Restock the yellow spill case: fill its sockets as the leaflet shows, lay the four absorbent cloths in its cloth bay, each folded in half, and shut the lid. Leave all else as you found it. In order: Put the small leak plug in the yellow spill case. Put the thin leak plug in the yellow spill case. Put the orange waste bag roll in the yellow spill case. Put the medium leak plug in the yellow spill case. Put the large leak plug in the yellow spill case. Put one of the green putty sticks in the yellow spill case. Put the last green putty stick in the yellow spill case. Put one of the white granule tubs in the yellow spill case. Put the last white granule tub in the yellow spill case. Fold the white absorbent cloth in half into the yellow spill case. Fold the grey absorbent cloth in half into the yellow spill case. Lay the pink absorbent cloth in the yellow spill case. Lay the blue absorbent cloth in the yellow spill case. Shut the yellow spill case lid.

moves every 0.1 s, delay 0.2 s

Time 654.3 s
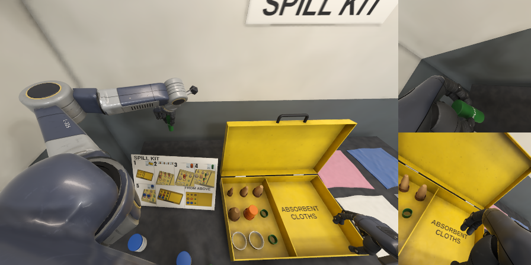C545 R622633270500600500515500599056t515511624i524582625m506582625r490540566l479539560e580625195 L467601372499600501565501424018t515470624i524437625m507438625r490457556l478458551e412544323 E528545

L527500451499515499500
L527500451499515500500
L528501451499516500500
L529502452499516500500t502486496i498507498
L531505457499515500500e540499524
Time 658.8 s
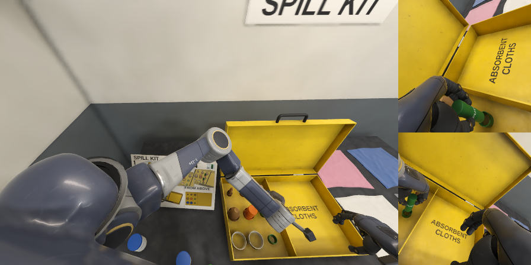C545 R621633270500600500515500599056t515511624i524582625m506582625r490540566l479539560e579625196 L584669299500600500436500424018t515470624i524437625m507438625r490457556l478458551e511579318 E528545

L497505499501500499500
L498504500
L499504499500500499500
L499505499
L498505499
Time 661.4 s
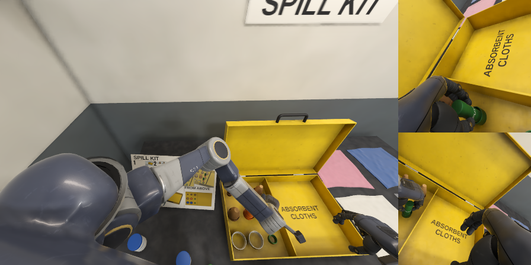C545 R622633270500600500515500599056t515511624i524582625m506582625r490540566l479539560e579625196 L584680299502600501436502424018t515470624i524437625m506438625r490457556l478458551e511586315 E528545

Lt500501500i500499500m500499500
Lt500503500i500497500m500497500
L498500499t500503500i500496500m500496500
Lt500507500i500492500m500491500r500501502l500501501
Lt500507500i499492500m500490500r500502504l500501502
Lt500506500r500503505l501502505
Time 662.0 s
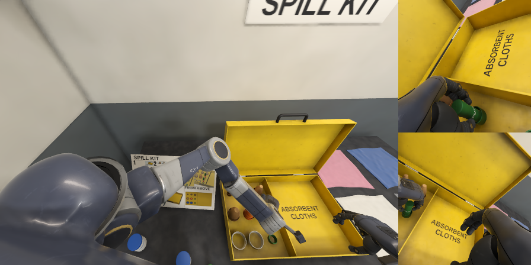C545 R622633270500600500515500599056t515511624i524582625m506582625r490540566l479539560e579625196 L583680299502600501436502424025t515474624i525433625m506434626r490457556l478458551e511586315 E528545

Lr500501506l500501503
Lm501499500l501502505
Lr500500504
Ll501501504
Lr500500502l500500502
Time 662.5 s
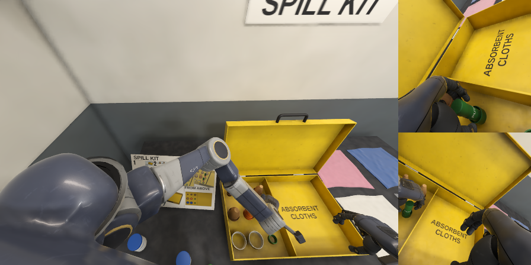C545 R622633270500600500515500599056t515511624i524582625m506582625r490540566l479539560e579625196 L583680299502600501436502424039t515480624i524426625m506425626r490459563l478460555e511586315 E528545

hold
Lr500500501
L499495499
L499486499
L499477500
L498469500e499482510
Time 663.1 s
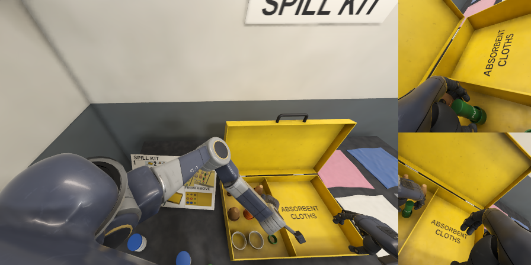C545 R622633270500600500515500599056t515511624i524582625m506582625r490540566l479539560e579625196 L583679299502600501435502424040t515481624i524426625m507425626r490460566l478461559e511585316 E528545

L498464499e498479511
L499463500e498478510
L499464499e498478509
L498464499e498478508
L498468499
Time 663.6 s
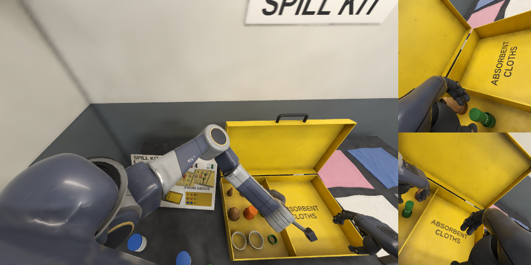C545 R622633270500600500515500599056t515511624i524582625m506582625r490540566l479539560e579625196 L583663299502600501435502424040t515481624i524426625m507425626r490460566l478461559e510576321 E528545

L499476500
L499486500
hold
hold
hold
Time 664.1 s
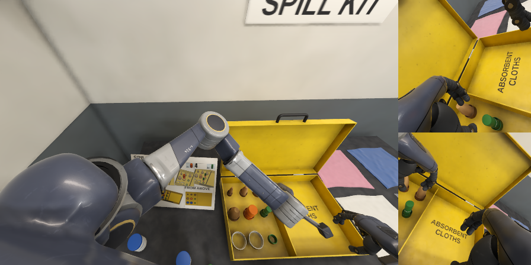C545 R622633270500600500515500599056t515511624i524582625m506582625r490540566l479539560e579625196 L583648299502600501436502424040t515481624i524426625m507425626r490460566l478461559e508567324 E528545

L498499499
hold
B496497506
B487491516
B477484528
L499498495 B469478539
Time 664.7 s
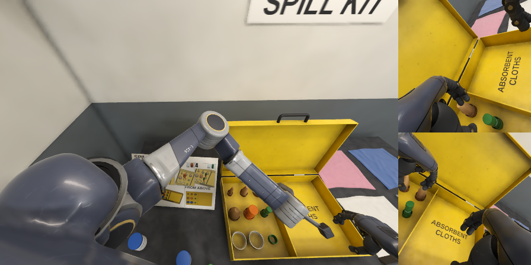C545 R622633269500600500515500599056t515511624i524582625m506582625r490540566l479539560e579625194 L583648298502600500436501424040t515481624i524426625m507425626r490460566l478461559e508567322 E528545

B461472548
B455467555
B452464561
B451462564
B450462564
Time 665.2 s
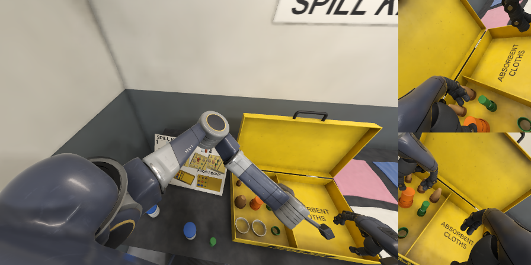C545 R622633269500600500515500599056t515511624i524582625m506582625r490540566l479539560e578625197 L583648298502600501435502424040t515481624i524426625m507425626r490460566l478461559e511567327 E528545

B451463563
B454466559
B460470552
B466475543
B474481533
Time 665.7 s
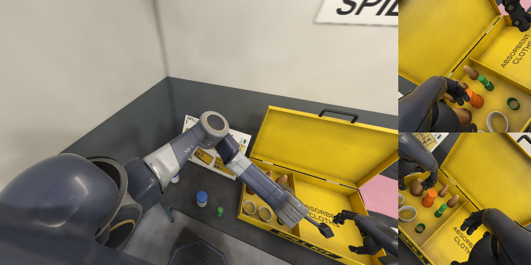C545 R622633270500600500515500599056t515511624i524582625m506582625r490540566l479539560e579625198 L583648299502600501436502424040t515481624i524426625m507425626r490460566l478461559e510567328 E528545

B482488522
B492495510
hold
hold
hold
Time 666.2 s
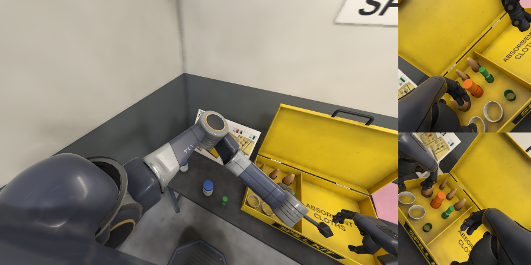C545 R621633271500600500515500599056t515511624i524582625m506582625r490540566l479539560e579625197 L583648300502600501435502424040t515481624i524426625m507425626r490460566l478461559e508567326 E528545

hold
hold
hold
hold
hold
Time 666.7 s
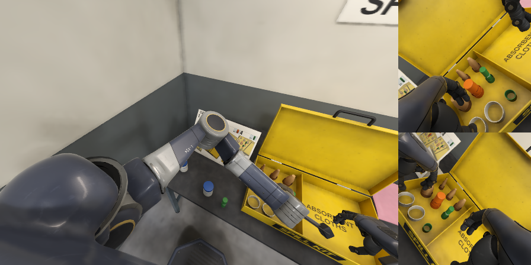C545 R622633270500600500515500599056t515511624i524582625m506582625r490540566l479539560e579625196 L583648299502600501436502424040t515481624i524426625m507425626r490460566l478461559e508567324 E528545

E499500
E485503
L499499498 E459507
L499499498 E429513
E409516
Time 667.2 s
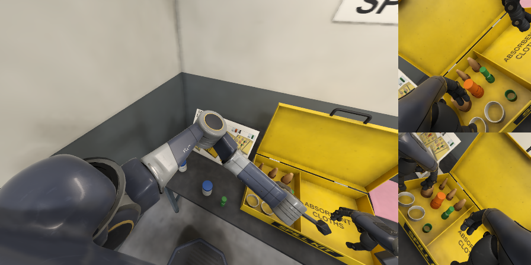C546 R619633277500600500509500600056t515511624i524582625m506582625r490540566l479539560e581625201 L579648304502600501440502420040t515481624i524426625m507425626r490460566l478461559e503567324 E525546

E410516
E432512
hold
hold
hold
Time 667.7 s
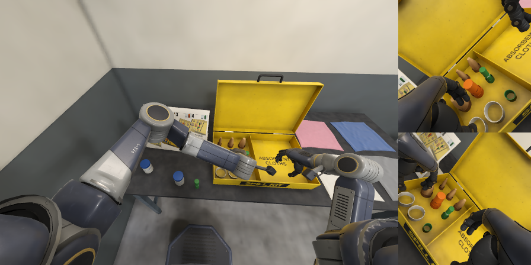C550 R591632321500600500468500595056t515511624i524582625m506582625r490540566l479539560e587623236 L544646330501600502477502403040t515481624i524426625m507425626r490460566l478461559e466566319 E501550

hold
hold
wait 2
Rt500502500i500499500m500499500 L486499499t500508500i500491500m500492500
Rt500508500i499496500m500496500r500500499l500500499 L472499500500499500500t500517500i500483500m500484500
Rt500502500i500499500m500499500r499500500l500499500 L461498502t500519500i500481500m500482500e467494505
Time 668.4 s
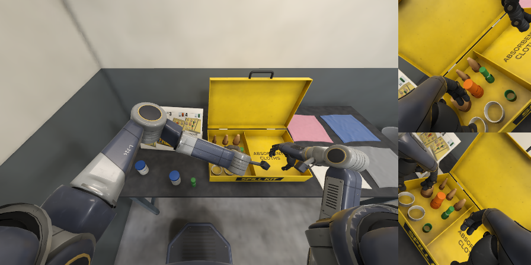C550 R590632323499600500467500594056t515511624i524582625m506582625r490540566l479539560e587623238 L540646331501600502479502402042t515482624i524425625m507424626r490460566l478461559e462566319 E500550

R496499499t500508499i500496500m500496499r500500499l500500499 L454498502500499500500e462490504
R486501498500498500500t500499500i501500500m500499500r500500501l500500501 L451499501500498500500e458490502
R474503498500495500500i500499500m500498500 L451499501e456491499
R462504497500492500500 L451498501499499500500e456493495
R453505497500491500500t500499500 L451499501499498501500e455490493
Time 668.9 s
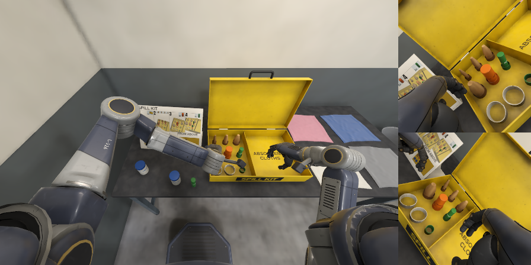C550 R584632323499600500463500593047t515516624i524579625m506579625r490540566l479539560e585624238 L516645332501600502481502402079t515501624i524406625m507406626r490460566l478461559e441561320 E500550

R451506497500490499500 L451499502e458488490
R451506498500490500500 L452498502500499500500e458488487
R451506498500491500500 L451498501500498500500e457487483
R450506497501490500500 L451499501e459486480
R450506497501490500500 L452499501500499500500e462486477
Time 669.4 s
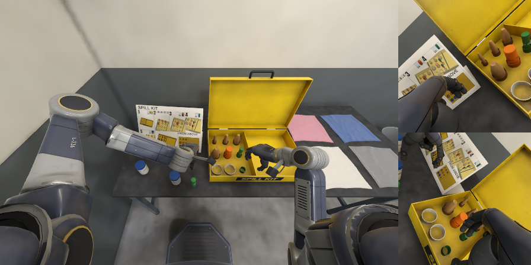C550 R558636322500600500447500585048t515515624i524579625m506578625r490540566l479539560e575629239 L490645334501600501484501401080t515501624i524406625m507406626r490460566l478461559e417555313 E500550

R451505497500490500500 L452498502500498500500e463485474
R452506497500490501500 L452499502e466484472
R452507497500491501500 L452499501499499501500
R452506497500491500500 L452498501499499501500
R452506497500490500500 L453498502500498500500e469494462
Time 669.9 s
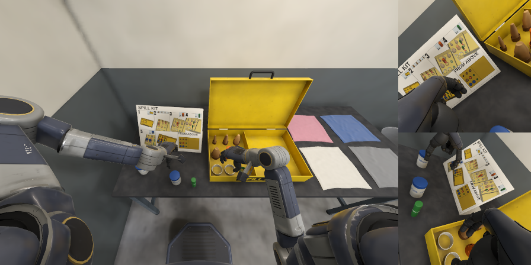C550 R531640322500600500432500573048t515515624i524579625m506578625r490540566l479539560e570630243 L463645335500600501487501401080t515501624i524406625m507406626r490460566l478461559e397547298 E500550

R453507498501490501500 L453499502500498500500
R454508498501491501500 L453499502
R459514496500493500500 L453499502500499500500
R465521494500495501500 L455502501500498500500e487494471
R472531492501497501500 L460509502e490504479
